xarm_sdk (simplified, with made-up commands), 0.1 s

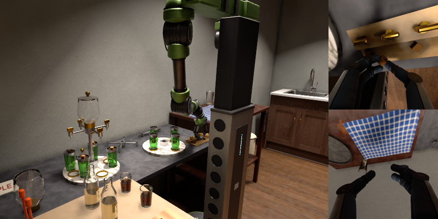R 304 -701 495, 50 -4 -87, 9 100 0, 34, tips 0 -26 146, 12 25 147, -12 25 146. L 216 -212 46, -10 16 -98, -34 -93 -12, 5, tips 0 11 144, 12 -15 147, -12 -7 144. Base. Camera -645 1049 608, 68 -70 -23, -71 -70 2
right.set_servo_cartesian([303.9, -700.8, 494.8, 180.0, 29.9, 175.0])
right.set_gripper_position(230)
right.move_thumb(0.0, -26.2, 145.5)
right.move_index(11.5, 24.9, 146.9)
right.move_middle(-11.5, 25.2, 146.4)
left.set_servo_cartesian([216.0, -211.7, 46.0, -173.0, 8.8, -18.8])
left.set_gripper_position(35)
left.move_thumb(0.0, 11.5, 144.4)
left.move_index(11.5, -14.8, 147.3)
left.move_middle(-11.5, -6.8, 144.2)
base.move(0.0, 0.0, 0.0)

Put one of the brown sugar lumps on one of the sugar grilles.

right.set_servo_cartesian([304.0, -700.9, 494.7, 180.0, 29.9, 175.0])
right.set_gripper_position(232)
right.move_thumb(0.0, -26.8, 144.9)
right.move_index(11.5, 25.1, 147.2)
right.move_middle(-11.5, 25.9, 146.5)
left.set_servo_cartesian([216.2, -211.8, 48.4, -172.9, 8.8, -18.8])
left.set_gripper_position(0)
left.move_thumb(0.0, 4.2, 141.5)
left.move_index(11.5, -1.8, 142.3)
left.move_middle(-11.5, -6.0, 143.9)
base.move(0.0, 0.1, 0.0)
